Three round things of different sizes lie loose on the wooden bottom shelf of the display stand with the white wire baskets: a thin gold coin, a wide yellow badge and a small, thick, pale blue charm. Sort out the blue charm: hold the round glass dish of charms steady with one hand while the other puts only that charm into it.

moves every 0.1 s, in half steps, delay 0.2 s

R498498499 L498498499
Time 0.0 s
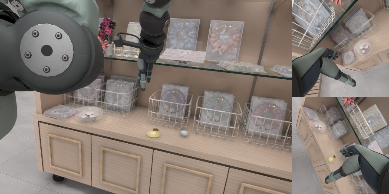C517 R501532398500600500495500600081t513490603i518589604m503590605r489590602e475434338 L420537432499600500506500400081t513510603i518411604m503411605r489410602e377456368

hold
Ri501500500r500491501
Rm501500500r500464495
Ri502500500m502500500r502447472
Rr502458456
Rr502482465
Rr501497483
Rr500499494
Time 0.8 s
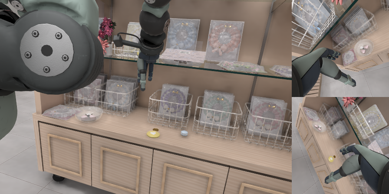C517 R501532398500600500495500600081t513490603i520589604m505590605r491536576e475434338 L420537433499600500506500400081t513510603i518411604m503411605r489410602e377456367

Ri500499501r500500495
R502502501501496498500t500503501i500494501m500496500 L500504500504504498500t500497501i500503501m500504500r500504500
R506506502504492495500t500507501i500490501m500493500e510506516 L499510502508508497500t500493501i500507501m500507500r500507500
R513514509508486494500t500510501i500490500m500490500e519510533 L499524507514516493500t500490501i500510501m500510500r500510500
R522524517511478491500t500511500i500493499m500489500e533518550 L499538513521522491500t500489500i500510500m500511500r500510500
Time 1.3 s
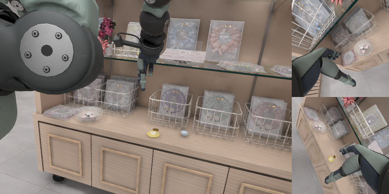C517 R502532398500600501493499600081t513490603i520586605m505589605r491534556e476434339 L420537433500600501505501400081t513510603i518412604m503411605r489411602e377456368

R534538524511474491500t500502500i500504499m500499500e549530569 L501546517523526488500t500490500i500510500m500511500r500511500
R545548534512474489500t500514500i500496500m500493499r500500499e557546581 L503548518523526488500t500490500i500510500m500511500r500511500
R552554540512474489500t500503500i500498500m500498500r501500500e569556579 L501550517525526490500t500489500i500511500m500511500r500511500
R559560545512474489500t500502500i500496500m500496500r500500501 L503550515526526488500t500498500i500503500m500504500r500505500
R560562547512474489500t500509499i500495500m500494500r500500499 L504548517525526487500t500488498i500505499m500503499r500505500
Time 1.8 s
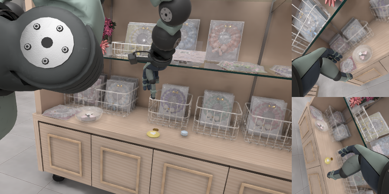C517 R509540404507599510474492596063t513503605i520578606m505578605r491534555e486440353 L421547437509598517487518403053t513494605i518428606m503428605r490428602e369461373

R560564547512474489500t500499500i500499500m500499500r499500500 L503548518523526488500t499500500i500502500m500502500r500501500
R560564550512474489500 L504548520525526490500t500498500i500504500m500504500r500504500
R560562552512474489500r500500501 L506548518526526488500t500497500i500502500m500501500
R560562552512474489500 L506548518526526488500t502480496i500510498m500504499
R559560554512474489500e566594512 L507546519526526488500t500499500i500501500m500501500
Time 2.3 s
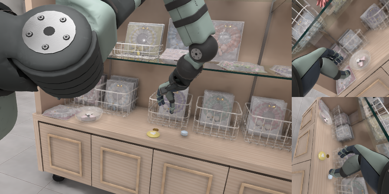C517 R526557417512597522451487586053t513507605i520573606m505573605r491534555e508459365 L423560443524591534467541415038t512486604i518436605m504435605r490435602e361474381

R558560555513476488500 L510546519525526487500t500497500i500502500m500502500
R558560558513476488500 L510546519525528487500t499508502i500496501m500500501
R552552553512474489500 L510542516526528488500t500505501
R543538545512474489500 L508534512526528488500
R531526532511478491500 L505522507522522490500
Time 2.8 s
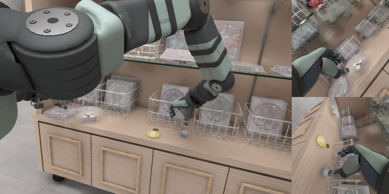C517 R543576434515592536429485568056t513505605i520573606m505574605r492534556e527491369 L425575449544577546453564439029t513480604i518439605m504438605r490437602e363501388

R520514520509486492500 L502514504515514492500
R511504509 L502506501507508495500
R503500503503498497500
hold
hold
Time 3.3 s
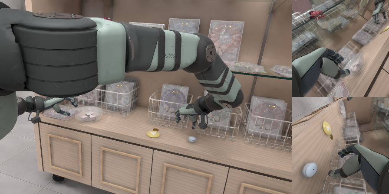C517 R549582441515588544419485557056t513505605i520573606m505574605r492534556e530506367 L427580451555568549450574455033t513483605i518438605m504438606r490437602e363515387

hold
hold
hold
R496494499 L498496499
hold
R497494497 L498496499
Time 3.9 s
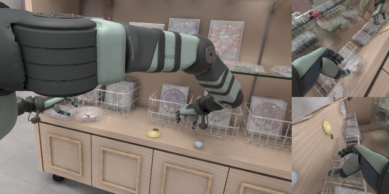C517 R549582441515588545419485556056t513505605i520573606m505574605r492534556e530506367 L427579451556567549450574455033t513483605i518438605m504438606r490437602e363515387

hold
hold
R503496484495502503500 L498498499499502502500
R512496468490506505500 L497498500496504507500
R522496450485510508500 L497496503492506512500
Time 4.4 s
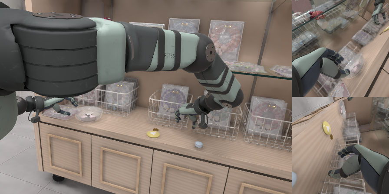C517 R549581441515588545419485556056t513505605i520573606m505574605r492534556e530505367 L427579451556567549450574455033t513483605i518438605m504438606r490437602e363514387

R528496437482512511500 L496496505490508515500
R532496430480514511500 L496496505488510514500
R529496433480514511500 L498496506488510514500
R520496449484510510500 L498498506492508512500
R513498466489506506500 L497498503495504509500
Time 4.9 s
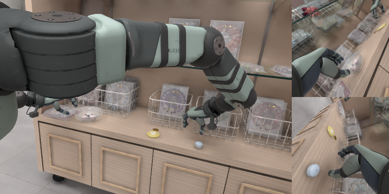C517 R556581426511595529426488567056t513505605i520573606m505574605r492534556e534500361 L426579452551577539439564453033t513483605i518438605m504438606r490437602e364507388

R506498484
hold
hold
hold
hold
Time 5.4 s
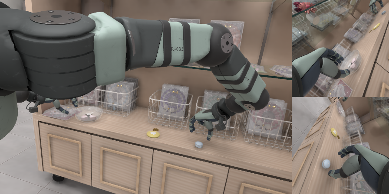C517 R559581419508597522429490570056t513505605i520573606m505574605r492534556e536500359 L426579453547581535434559453033t513483605i518438605m504438606r490437602e365506388

hold
hold
L500498497
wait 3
R498510499t500503500i500498500m500496500 L503510503t500496500i500504500m500504500r500504500
R498524499t500504500i500496500m500495500 L510522506t500494500i500505500m500506500r500505500
R498536496500502500500t500504500m500495500 L513532509i500505500r500505500
R498538496t500504500i500496500m500495500 L513534509t500495500i500505500m500506500r500505500
R497530497t500504500i500496500m500495500 L510528506498500499500t500496500i500505500m500506500r500505500
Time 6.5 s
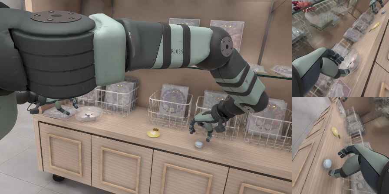C517 R558585419508597522429490570050t513508605i520571606m505570605r492534556e536504359 L427582453548581535434559453025t513479605i518442605m504442606r490441602e367511388

R498518499500500497500t500504500i500496500m500495500 L507516504t500496500i500506500m500506500r500505500
R498508499t500504500i500495500m500495500 L503506503t500495500i500506500m500506500r500505500
Rt500504500i500495500m500495500 Lt500495500i500506500m500506500r500505500
Rt500504500i500494500m500495500 Lt500495500i500506500m500506500r500505500
Rt500505500i500494500m500495500 Lt500495500i500506500m500506500r500505500
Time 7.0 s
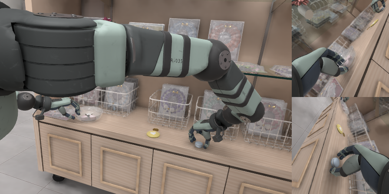C517 R558591419509597522430491571039t513513605i520565606m505563605r492534556e536508359 L430588455548581534435559452012t513474605i518449606m504450606r490448602e368517387

Rt500505500i500494500m500495500 Lt500495500i500506500r500501500
Rt500505500i500494500m500495500 Lt500497499i500503499m500501499r500502499
Rt500505500i500494500m500495500 Lt500492497i500504498m500501498r500503499
Rt500503499i500498499m500499499r500500499 Li500503498r500502499
Rt500508498i500497499m500498499r500500498 Lt500493498i500501499
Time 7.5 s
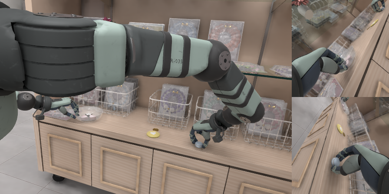C517 R559591419509597522430491571025t513518605i520556606m505556606r492534556e536508359 L430588455548581534435559452002t513470605i518456606m504456606r489452602e368517387

Rt500509498r500500497 Lt500494498i500500499
R497494497t501509498i499495499m500496499 Li500500499
R496486499500502500500r500500498 Lt500493498i500500499
R489474504r500500498
R470460511502504501500
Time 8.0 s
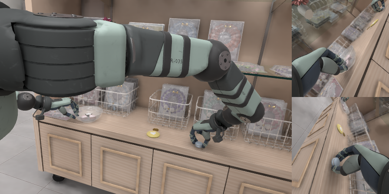C517 R559591419509597522430491571024t513520604i520556606m505556605r492534553e536508359 L430588455548581534435559452002t513471605i518456606m503457605r489453602e368517387

R447450518500504500500r500500498
R425452528500504500500
R407462534500506500500
R396472537500506500500r500501498
R395480539498504499500
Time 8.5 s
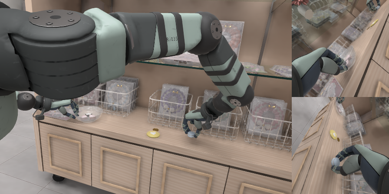C517 R549582423509597522432490573024t513519604i520556606m505555605r492534550e529492366 L430588455548581534435559452002t513471605i518456606m503457605r489453602e368517387

R395486539498504499500
R394488540500506500500
R394492540
R395494542500504500500
R397496540500506500500
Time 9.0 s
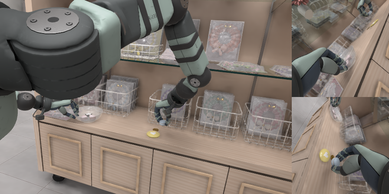C517 R518577435511597521437490577024t513519604i520556606m505555605r492535549e508477379 L430588455548581534435559452002t513471605i518456606m503457605r489453602e368517387

R394496540502506501500 Lt501493498i500501499r501500500
R395496539502506501500
R395498539500506500500
R395500539500504500500
R395500542500504500500
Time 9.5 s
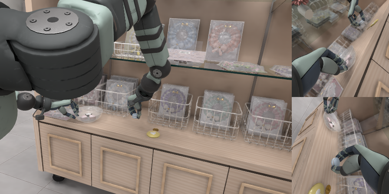C517 R493576445511597521440490579024t513519604i520556606m505555605r492535548e493474384 L430588455548581534435559452002t513471605i518456606m503457605r490453602e368517387

R397502540500506500500
R397504540500506500500
R394508540500504500500
R398510538501504498500
R407512534501506498500
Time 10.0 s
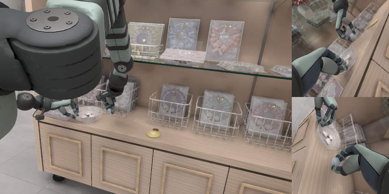C517 R466577456512597520444490582024t513519604i520556606m505555605r492535548e474476388 L430588455548581534435559452002t513471605i518456606m503457605r490453602e368517387

R424514530500506500500
R443518522500506500500
R458522514
R476520506502504501500
R490514502
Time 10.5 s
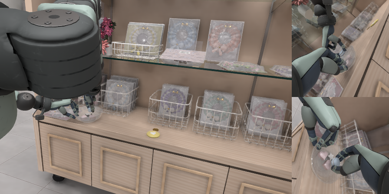C517 R443582465513597519448491585024t513519604i520556606m505555605r492535548e460484390 L430588455548581534435559452002t513471605i518456606m503457605r490452602e368517387

R499506502 L500498497
hold
hold
hold
hold
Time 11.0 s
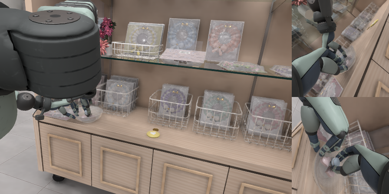C517 R440585466513597519450490586024t513519604i520556606m505555605r492535548e458488391 L430588455548581534435559452002t513471605i518456606m503457605r490452602e368517387

R501498498
R504500498
hold
hold
hold
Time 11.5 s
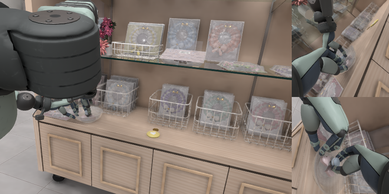C517 R441585466513597519450490586024t513519604i520556606m505555605r492535548e459488391 L429588455548581534435559452002t513470605i518456606m503457605r490452602e368517387

R501500498t501506499i500496499m500497499r500501500
R501502498t500502500i500499500m500499500r500501500
Rt500499500i500501500m500501500r500499500
Rr500499500 Li500501499m500500501
R498498499t500499500i500501500m500501500
Ri500501500m500501500
